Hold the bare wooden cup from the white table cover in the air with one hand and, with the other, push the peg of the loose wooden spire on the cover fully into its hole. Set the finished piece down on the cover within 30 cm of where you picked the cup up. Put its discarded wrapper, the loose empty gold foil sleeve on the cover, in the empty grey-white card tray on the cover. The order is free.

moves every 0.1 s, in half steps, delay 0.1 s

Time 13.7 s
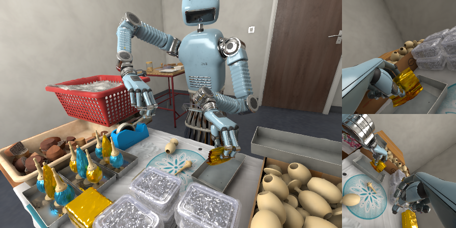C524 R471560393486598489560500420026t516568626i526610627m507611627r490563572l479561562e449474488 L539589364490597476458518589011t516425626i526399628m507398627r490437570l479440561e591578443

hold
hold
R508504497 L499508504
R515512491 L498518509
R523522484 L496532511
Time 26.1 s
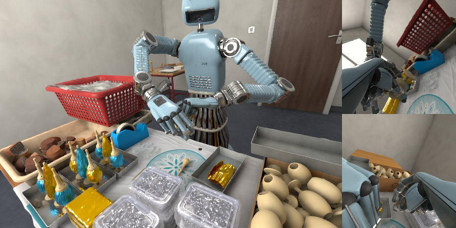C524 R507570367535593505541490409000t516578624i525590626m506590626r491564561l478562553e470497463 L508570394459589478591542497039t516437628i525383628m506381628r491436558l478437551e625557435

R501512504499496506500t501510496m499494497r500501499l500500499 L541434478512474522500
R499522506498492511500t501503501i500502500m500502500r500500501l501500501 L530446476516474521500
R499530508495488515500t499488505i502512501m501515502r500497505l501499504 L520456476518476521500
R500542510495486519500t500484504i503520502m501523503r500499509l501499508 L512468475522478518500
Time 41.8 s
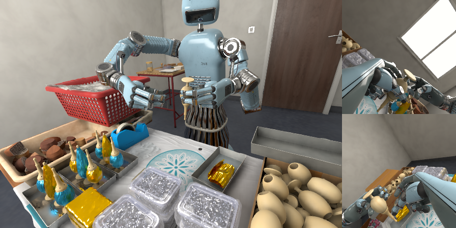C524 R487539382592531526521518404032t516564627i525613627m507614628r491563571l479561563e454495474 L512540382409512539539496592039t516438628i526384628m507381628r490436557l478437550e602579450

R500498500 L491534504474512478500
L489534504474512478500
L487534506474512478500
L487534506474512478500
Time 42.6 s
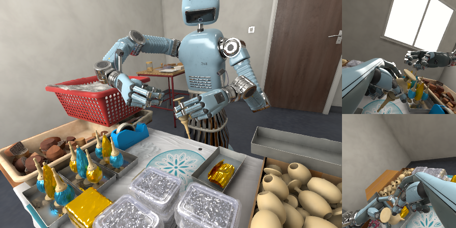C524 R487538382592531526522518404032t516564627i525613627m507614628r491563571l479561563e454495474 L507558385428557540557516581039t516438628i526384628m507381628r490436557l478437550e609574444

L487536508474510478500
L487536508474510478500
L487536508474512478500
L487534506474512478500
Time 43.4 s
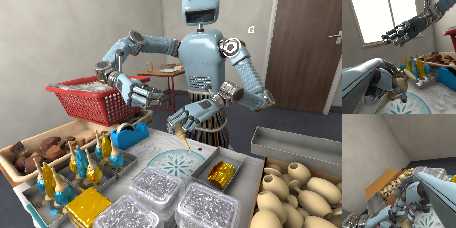C524 R487538382592531526522518404032t516564627i525613627m507614628r491563571l479561563e454495474 L502577387458589519576522561039t516438628i526384628m507381628r490436557l478437550e609571439

L487538508474512478500
L486538511474510478500
L486538511474510478500
L486538511476512478500
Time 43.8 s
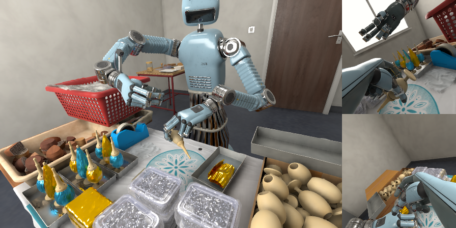C524 R487538382592531526522518404032t516564627i525613627m507614628r491563571l479561563e454495474 L500586388476597503585520549039t516438628i526384628m507381628r490436557l478437550e607571438

L487540508476512478500
L488540510474512480500
L488538510476510482500
L489540508481508485500
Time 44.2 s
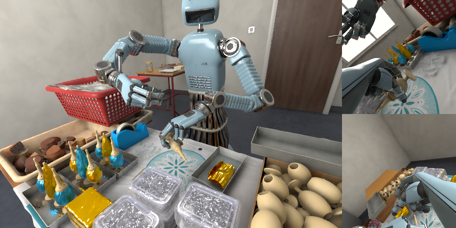C524 R487538382592531526522518404032t516564627i525613627m507614628r491563571l479561563e454495474 L498595390491599485592514538039t516438628i526384628m507381628r490436557l478437550e604571437

L493540505486506490500
L497536505493502495500
L498528502497500496500
L500520502
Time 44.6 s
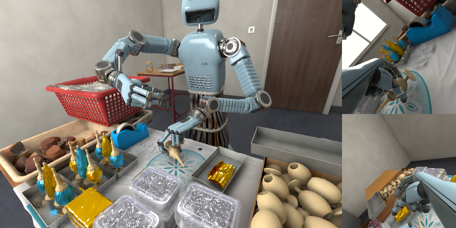C524 R487538382592531526522518404032t516564627i525613627m507614628r491563571l479561563e454495474 L497603390497597477594511533039t516438628i526384628m507381628r490436557l478437550e603573439

L500510502
L500506500
hold
L500500500
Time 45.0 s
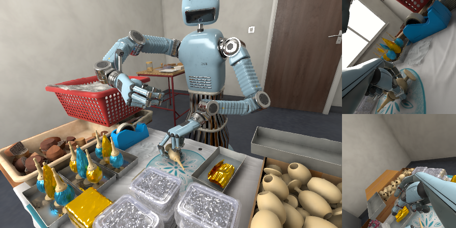C524 R487538382592531526522518404032t516564627i525613627m507614628r491563571l479561563e454495474 L497606390498597477594510534039t516438628i526384628m507381628r490436557l478437550e602573439

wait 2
Lt501493499i499506499m500507499
Lt500501500i500501500m500501500
Lt500502499i500498500m500498500
Lt500504500i500496500m500496500
Lt500512500i500490500m500490500r500500502l500500502
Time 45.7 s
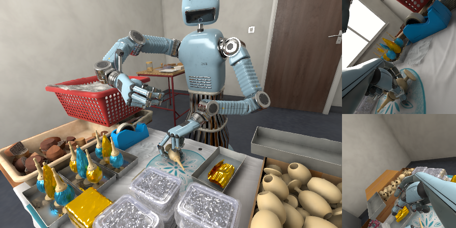C524 R487538382592531526522518404032t516564627i525613627m507614628r491563571l479561563e454496474 L497606390498597477594510534045t516441627i526381628m507378628r490436557l478437550e602573439

Lt500515500i500484499m500484499r500501508l502503505
Lt500510500i500491499m500491499r500501506l502502508
Lt500502500i500499499m499500499r501503506l501501504
L500496502t500498500m499506500r500502505l501500502
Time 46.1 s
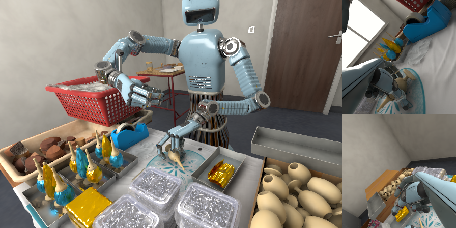C524 R487538382592531526522518404032t516564627i525613627m507614628r491563571l479561563e454495474 L497606390498597477594510534069t516454628i526369627m507367627r490437564l479440557e602573439

L500490502t500497500r500501505l501500502
L500480502m500502500r500500503
L501468504r500499502l501500502
L502454510r500499502l501500502
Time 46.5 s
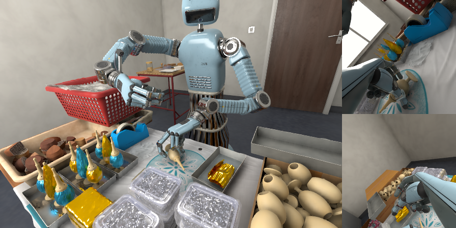C524 R487538382592531526522518404032t516564627i525613627m507614628r491563571l479561563e454495474 L497602391498597477594510534063t516451628i526371627m507371627r491439569l479440559e603573439

L505444517l501500502
L509438525r500499502l501500502
L514436534l501500502
L517440538500502500500
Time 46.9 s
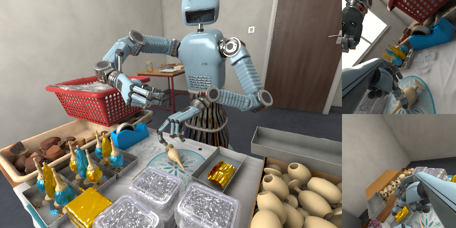C524 R487538382592530526522518404032t516564627i525613627m507614628r491563571l479561563e454496474 L499589396498597477594510534063t516451628i526371627m507371627r491437572l480440562e604571437

R500498502500500502500 L515448538
L512460530
L510474521
R500500500 L506486511
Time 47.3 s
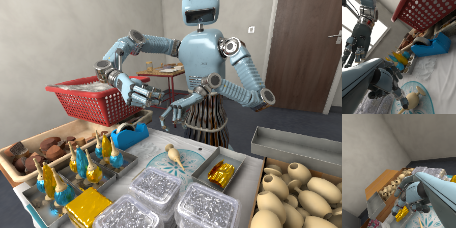C524 R487538382591531526521518404032t516564627i525613627m507614628r491563571l479561563e454495474 L502580402497597476594511533063t516451628i526371627m507371627r491437572l480440563e606570436

L503494504
hold
hold
hold
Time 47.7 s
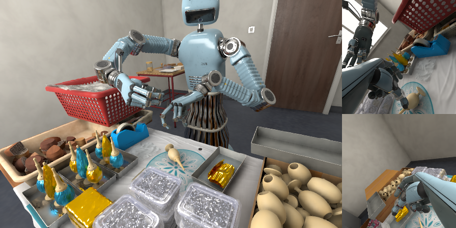C524 R487538382591531526521518404032t516564627i525613627m507614628r491563571l479561563e454495474 L502579403498597477594510533063t516451628i526371627m507371627r491437572l480440563e606569435

hold
hold
hold
hold
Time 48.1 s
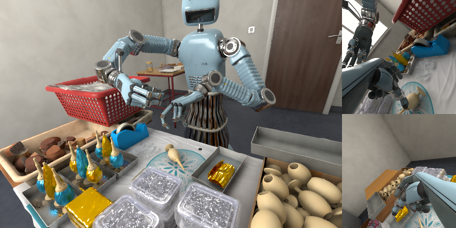C524 R487538382591531526521518404032t516564627i525613627m507614628r491563571l479561563e454495474 L502579403498597477594510533063t516451628i526371627m507371627r491437572l480440563e606569435

hold
hold
hold
hold
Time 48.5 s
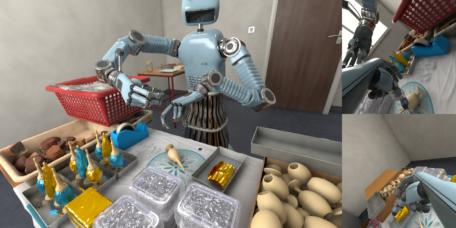C524 R487538382591531526521518404032t516564627i525613627m507614628r491563571l479561563e454495474 L502579403498597477594510533063t516451628i526371627m507371627r491437572l480440563e606569435

done
